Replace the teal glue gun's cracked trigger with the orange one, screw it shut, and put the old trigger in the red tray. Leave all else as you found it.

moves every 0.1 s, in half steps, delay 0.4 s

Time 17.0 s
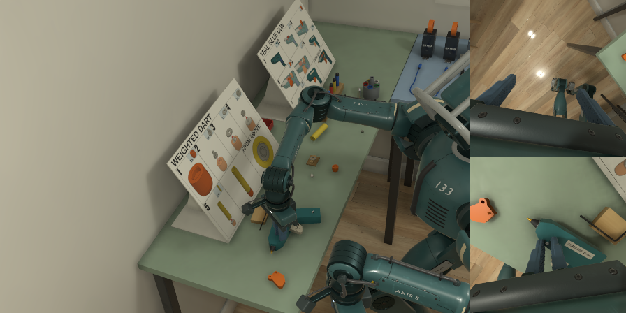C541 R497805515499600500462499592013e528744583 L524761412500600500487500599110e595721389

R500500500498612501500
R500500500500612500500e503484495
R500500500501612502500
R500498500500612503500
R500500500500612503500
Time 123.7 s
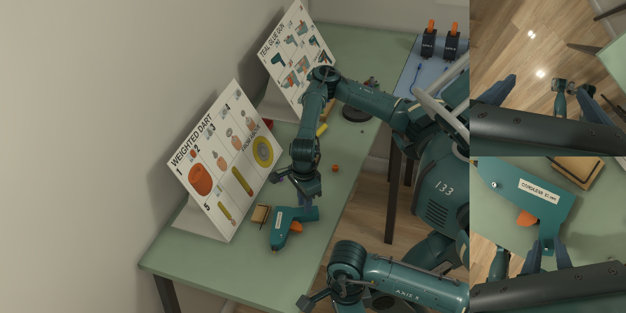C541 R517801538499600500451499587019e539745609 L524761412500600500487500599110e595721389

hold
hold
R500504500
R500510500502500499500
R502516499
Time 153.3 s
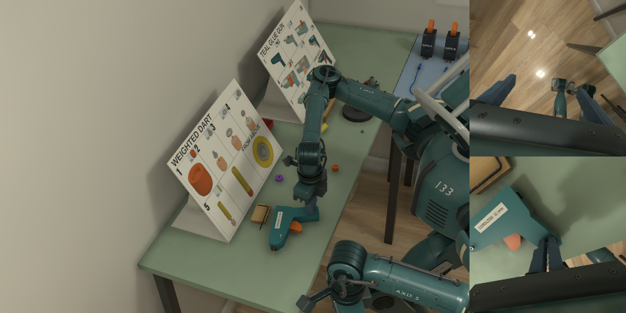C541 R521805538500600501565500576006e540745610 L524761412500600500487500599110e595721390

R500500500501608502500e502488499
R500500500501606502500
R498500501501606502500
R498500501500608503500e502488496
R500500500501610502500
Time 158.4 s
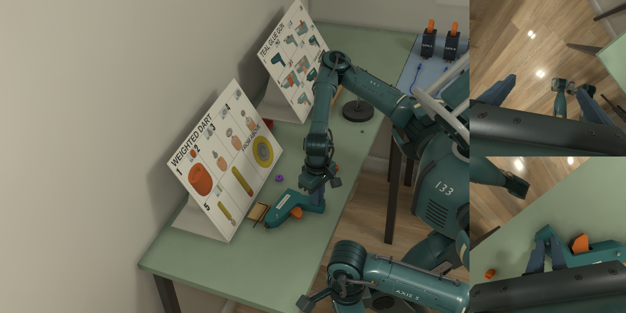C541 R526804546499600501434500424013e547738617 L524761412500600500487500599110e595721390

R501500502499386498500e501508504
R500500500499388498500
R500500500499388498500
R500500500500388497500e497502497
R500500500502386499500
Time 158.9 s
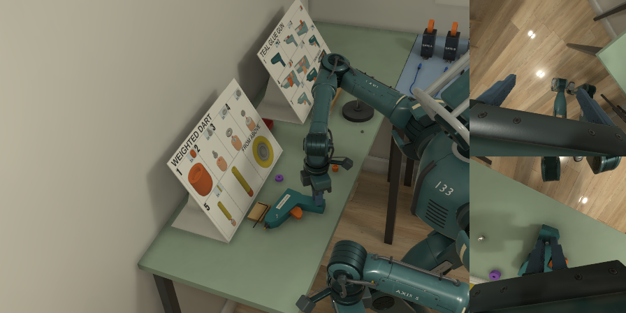C541 R526804546499600501531501405013e546741617 L524761412500600500487500599110e595721390

R500500500500386500500
R500500500499386498500
R500500500499386498500e499506498
R500500500499386498500
R500500500499388498500
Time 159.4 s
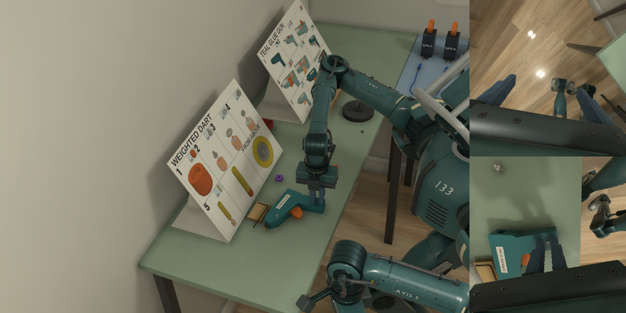C541 R526804546500600501597501477013e546742617 L524761412500600500487500599110e595721389

R500500500500388497500
R500502500502386499500e497500497
R500502500500394500496
R500502500500432500500
R500502500499474498497
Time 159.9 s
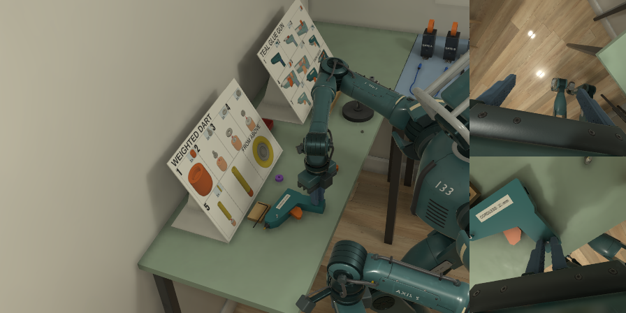C541 R526804546500600500570500572013e546744618 L524761412500600500487500599110e595721389

hold
R500500500500508500500
R500500500501546502500
R500500500501584502497
R500500500501604502504e501492502
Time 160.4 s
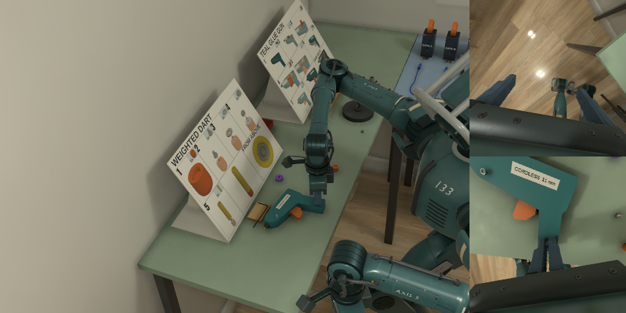C541 R526805546500600500505500600006e546745618 L524761412500600500487500599110e595721389

R500500500500608500500
R500500500500610500500
R500500500501610502500e500490497
R500500500501610502500
R500500500500610503500
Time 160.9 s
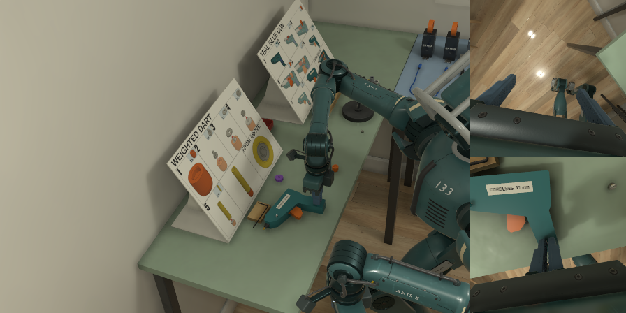C541 R526805546500600501553500585006e546745618 L524761412500600500487500599110e595721389

R500500500500610503500e503492500
R500500500500610503500
R500500500501610502500
R500500500501610502500e500488497
R500500500501610502500
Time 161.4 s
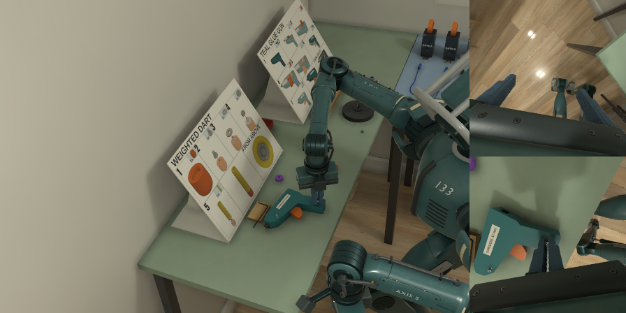C541 R526805546500600500600500502006e546743617 L524761412500600500487500599110e595721389

R500500500500610503500
R500502500500608503500
R500502500500608500500e502490499
R500502500500610500500
R500502500501604502500
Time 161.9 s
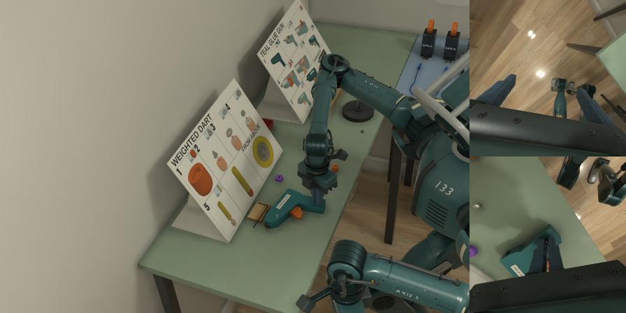C541 R526805546500600501556501417006e546741617 L524761412500600500487500599110e595721390

R500502500501564502500
R500502500500526500500
hold
hold
R500502500500530500500
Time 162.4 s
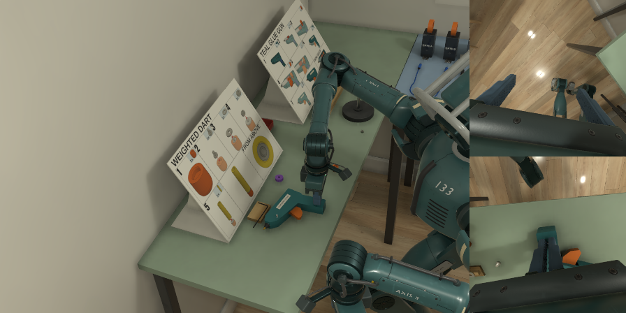C541 R526805546499600501463500407006e547739617 L524761412500600500487500599110e595721389

R500502500500560500500e502490499
R500502500500574500500
R498502501501572502500
R498502501500546500500
R500502500500518500500
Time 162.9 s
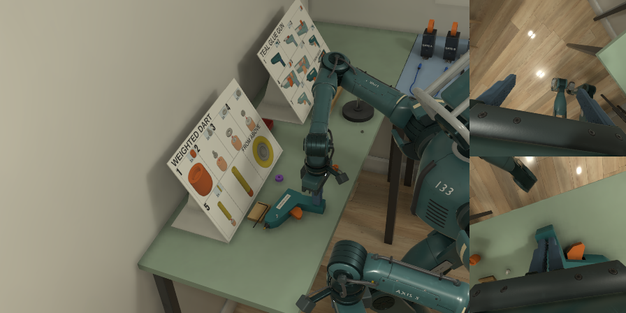C541 R526805546499600501445500416006e547739617 L524761412500600500487500599110e595721389

hold
hold
R500502500500540500500
R500502500500576500500
R500502500500562500500
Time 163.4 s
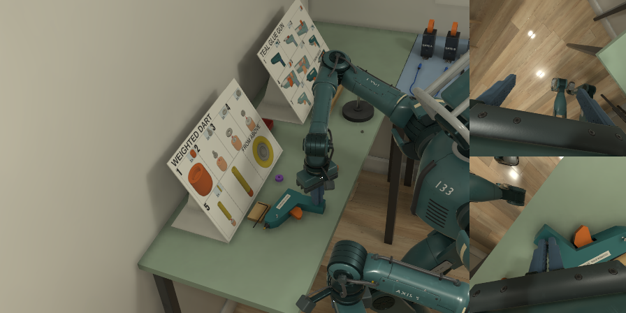C541 R526805546500600501413500451006e547737616 L524761412500600500487500599110e595721389

hold
hold
hold
R498500501500500500510
R498500501500500500509
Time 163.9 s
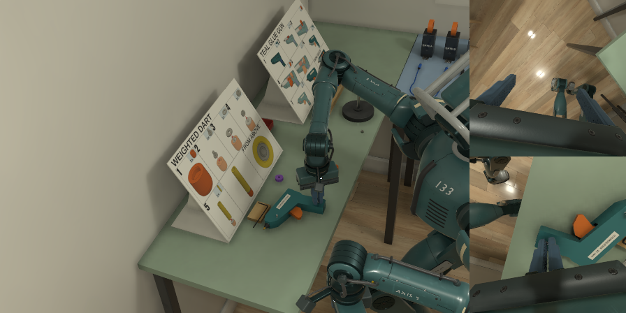C541 R526805546500600501401500485005e547737616 L524761412500600500487500599110e595721389

hold
hold
R500492500
R500478500e506484498
R496474498500476500503
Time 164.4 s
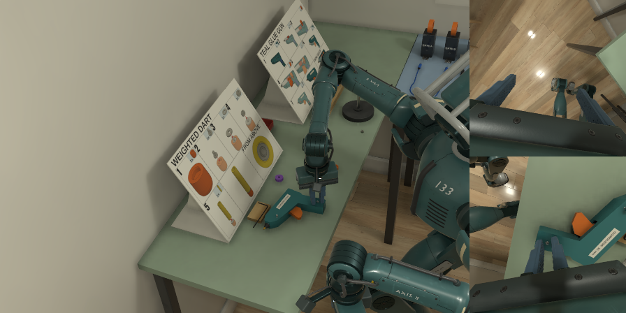C541 R526805546500600501401500487014e547737616 L524761412500600500487500599110e595721389

R488484494500434500500
R481496492500404500500
R478502492500394500500
R480502491499394498500e488508489
R481500492500394497500e490504490
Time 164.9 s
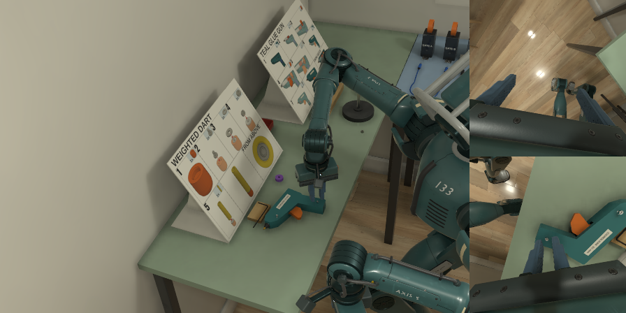C541 R525801546500600501403500475017e548735616 L525761412500600500487500599110e595721390

R479498493500392500500e490506490
R479500493500392500500e489512493
R479502493500394500500e490510490
R478502492499392498500e490510490
R480500491499392498500e490510490
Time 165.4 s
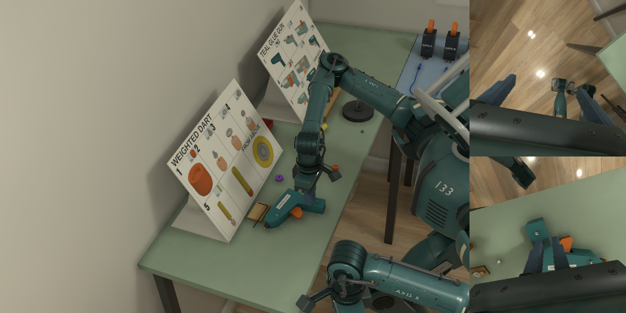C541 R520801543500600501465501406017e545737614 L524761412500600500487500599110e595721390

R479500493500392500500e490510490
R479500493500394500500e490510490
R479500493500394500500e491510492
R478500492499392498500e490508488
R480500491499392498500
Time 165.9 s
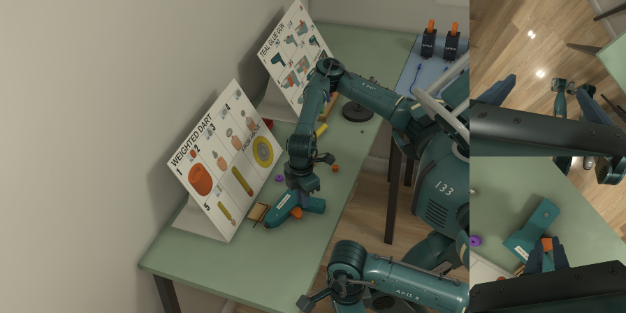C541 R514801541500600500557500418017e542740611 L524761412500600500487500599110e595721389

R481500492500394500500
R479500493500392500500
R479500493500392500500
R479500493500394500500e490504485
R481500492502394499500e490502485
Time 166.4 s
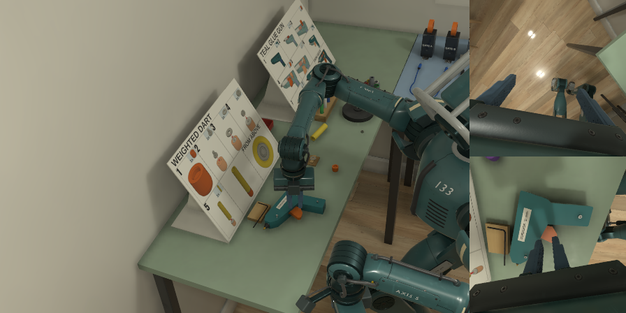C541 R509801539500600500600500501017e539742608 L524761412500600500487500599110e595721389

R478500492502392499500e490504485
R479502493499392498500e491510489
R479500493499392498500e492510491
R480500491500392500500e492506486
R480500491500392500500
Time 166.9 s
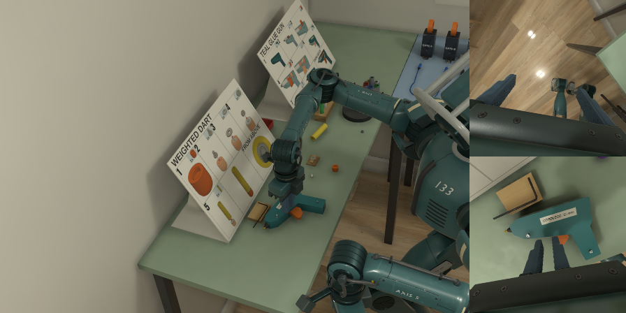C541 R504801537500600500556500583017e537744605 L524761412500600500487500599110e595721390

R479500493500394500500
R479500493500394500500
R485500494500416500500
R492500496500456500500
hold
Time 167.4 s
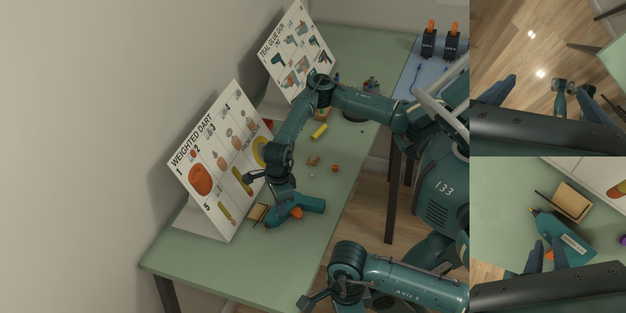C541 R498801535500600500462500593017e534747602 L524761412500600500487500599110e595721389

hold
R502504499
R502508499499500498500
R502514499
R500516500
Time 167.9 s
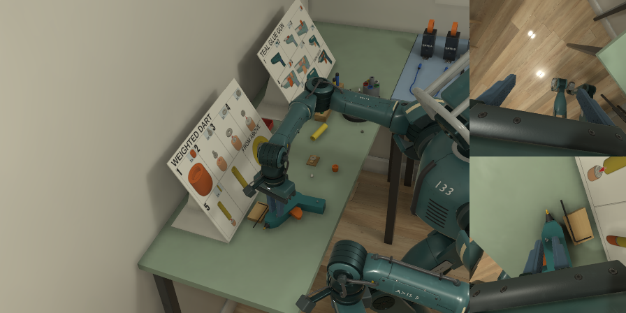C541 R496801534499600500424500565017e533748600 L524761412500600500487500599110e595721389

hold
R500504500
hold
R500500500500500500483
hold
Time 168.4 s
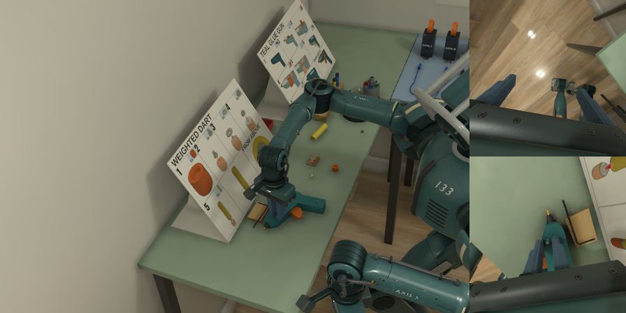C541 R496804534500600499424500565017e533750600 L524761412500600500487500599110e595721389

hold
hold
R500500500500526500500
R500500500500570500500e500488497
R500500500500602500500
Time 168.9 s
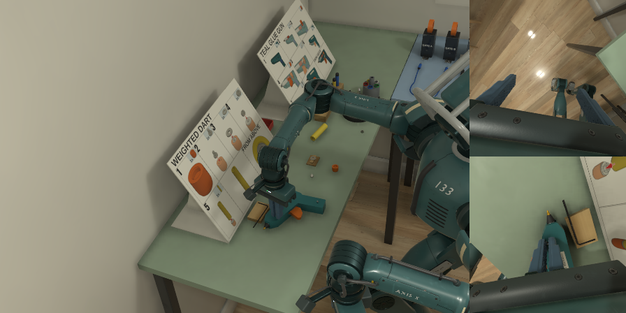C541 R496804534500600499424500565006e533750600 L524761412500600500487500599110e595721389

R500500500500612500500
R500500500500614500500
R500500500500614500500
R500500500502614499500
R500500500502614499500e502488499
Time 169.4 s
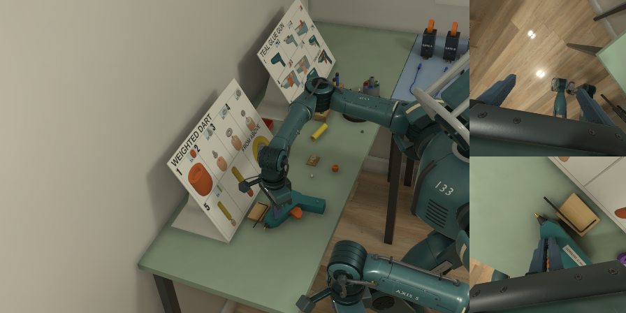C541 R496804534500600499467501594006e533748600 L524761412500600500487500599110e595721390

R500500500500616500500
R500500500500616500500
R500500500500616500500
R500500500500614500500
R500500500502614499500e502488499
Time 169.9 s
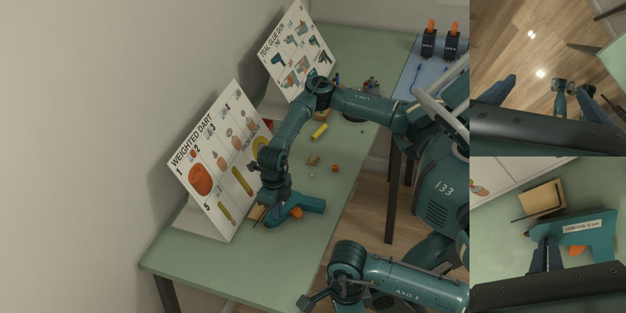C541 R496804534500600499564500576006e533747599 L524761412500600500487500599110e595721390

R500500500502614499500
R500500500502614499500
R500500500500614500500
R500500500501616502500e502484496
R500500500502616499500
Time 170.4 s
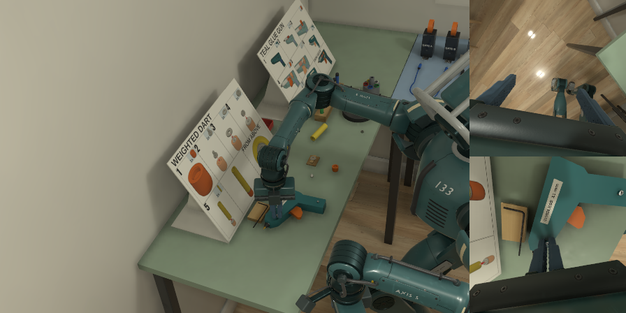C541 R496804534500600499599499483006e534745599 L524761412500600500487500599110e595721390

R500500500502616499500
R500500500500614500500
R500500500501614502500
R501500502502614499500
R500500500502614499500e503484497
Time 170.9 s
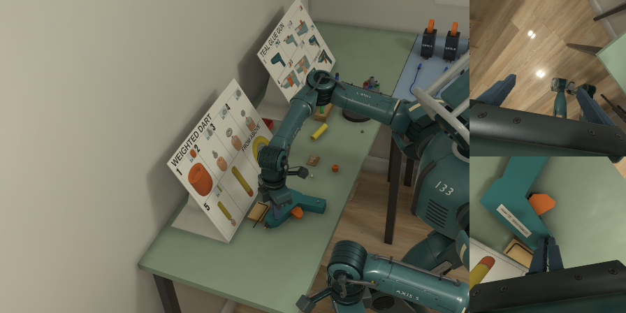C541 R496804534500600499534499406006e534742599 L524761412500600500487500599110e595721389

R500500500500614500500
R500500500500616500500
R500500500502616499500
R498500501502614499500e502482493
R498500501500614500500
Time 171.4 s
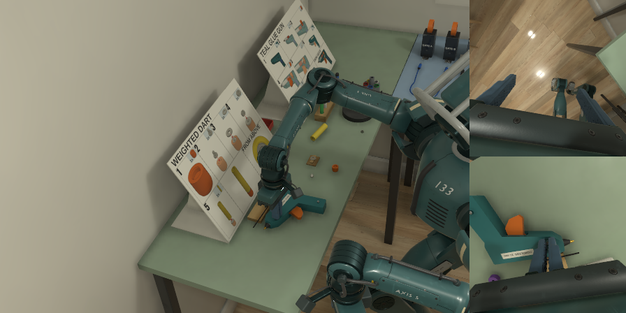C541 R496804534500600499437499422006e534740598 L524761413500600500487500599110e595721389

R500500500500590500500
R500500500500546500500
hold
hold
hold
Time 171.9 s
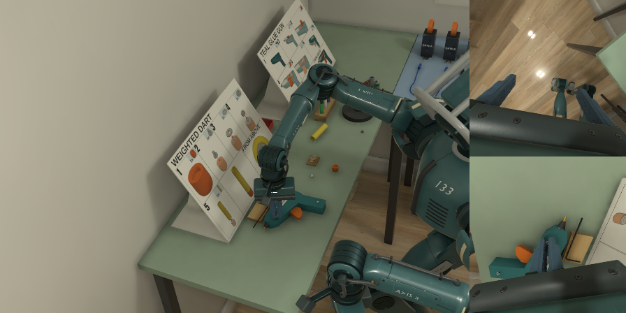C541 R496804534500600499401500514006e535736597 L524761412500600500487500599110e595721389

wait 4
R501498502500454500510
R501496502500408500508
R500496500500386500500
R499498498500386500500
R500500500500384500500e498508501
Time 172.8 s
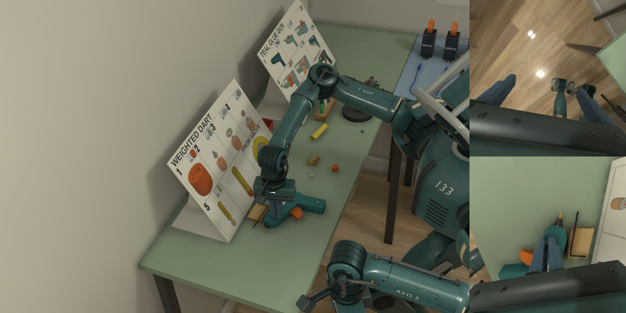C541 R496804534500600499403500525006e535735597 L524761412500600500487500599110e595721389

R500500500500386500500
R500500500498386501500
R500500500498386501500
R500500500500384500500
R500500500500384500500
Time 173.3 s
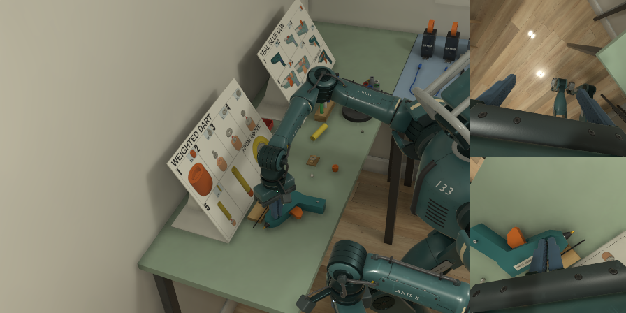C541 R496804534500600499423500436008e535738598 L524761412500600500487500599110e595721389

R500502500500386500500e500508503
R500500500498386501500
R500500500500386500500
R500500500500386500500
R500500500500386500500
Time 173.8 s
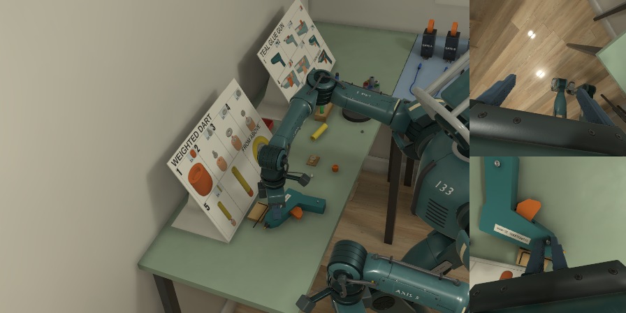C541 R496804534500600499516499401014e534742599 L524761412500600500487500599110e595721389

R500500500499384498500e499502498
R502500499499384498500
R500500497498384501500
R500500500498386501500
R498500501500386500500
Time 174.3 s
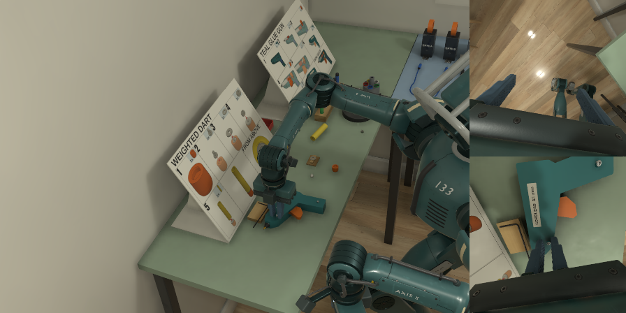C541 R496804535500600499593500464014e534745600 L524761412500600500487500599110e595721389

R500500500500386500500
R502502499500386500500
R500500500500386500500e500502500
R498500501500384500500
R500500500500384500500
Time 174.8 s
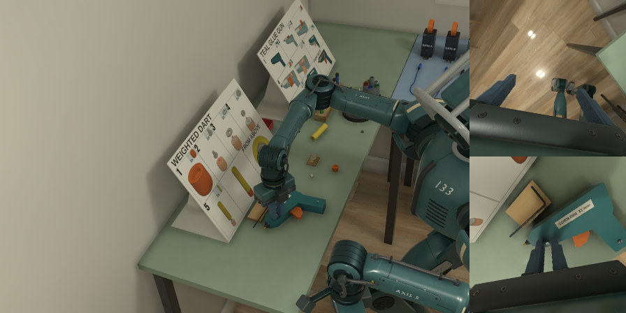C541 R496803534500600499578501562014e534747600 L524761412500600500487500599110e595721389

R500500500500384500500
R500500500500386500500
R500502500500394500487e499502498
R500504500499432498500
R500500500500482500500
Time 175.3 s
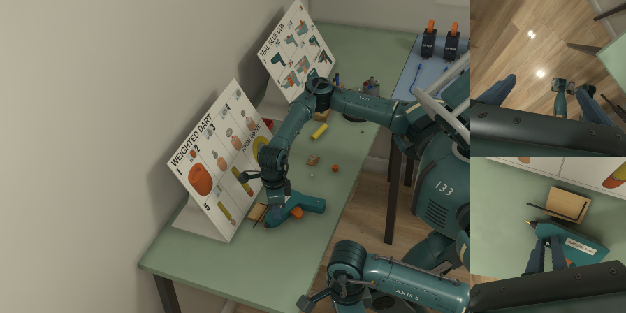C541 R496804534500600499486501599014e533748600 L524761412500600500487500599110e595721390

R500500500500544500500
R500502500500590500500
R500502500500610500500
R500502500500614500500e500488497
R500502500500614500500
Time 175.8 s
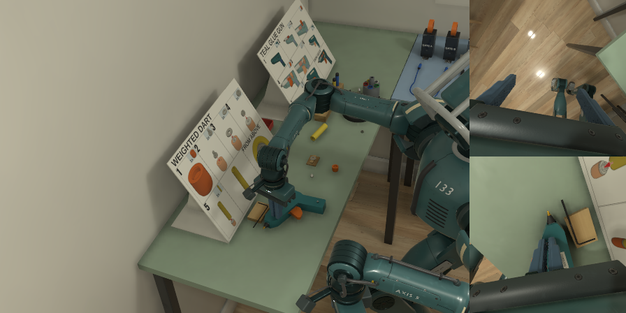C541 R496804534500600499425501567005e533749600 L524761412500600500487500599110e595721389

R500502500502614499500
R500502500502616499500
R500502500500614500500
R500502500500614500500
R500502500500616500500e500488497
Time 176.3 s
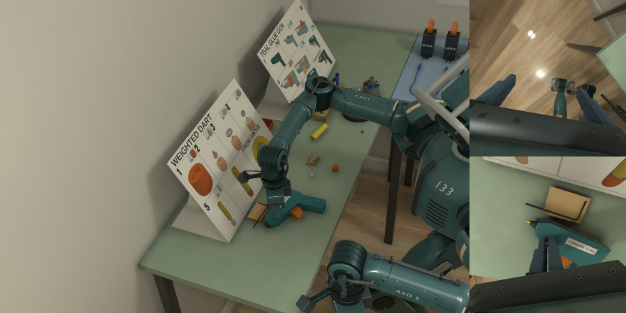C541 R496804534500600499509501600005e533748600 L525761412500600500487500599110e595721389

R500502500502616499500
R500502500502614499500
R500502500500614500500
R500502500501614502500
R500502500500614500500e502488499
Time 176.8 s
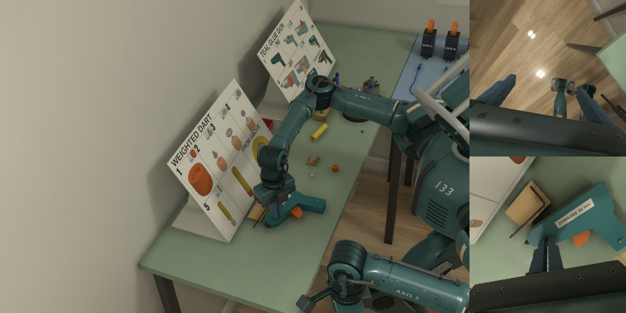C541 R496804534500600499590500543005e534746600 L524761412500600500487500599110e595721390

R500502500500614500500
R500502500502616499500
R500502500502616499500
R500502500500614500500
R500502500500614500500e503486497
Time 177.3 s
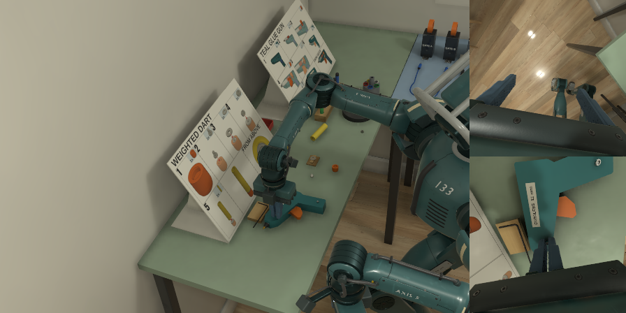C541 R496804534500600499583499444005e534744599 L524761412500600500487500599110e595721389

R500502500502614499500
R500502500502616499500
R500502500500616500500
R500502500500614500500
R500502500502614499500e502484496
